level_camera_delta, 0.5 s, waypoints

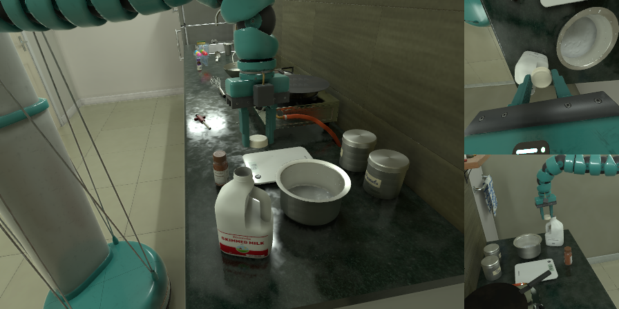R 35 260 487, -1 99 -10, 97 4 26, 40. Camera 485, -3 52 86, 100 7 0

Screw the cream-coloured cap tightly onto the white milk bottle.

R470496440511469501498
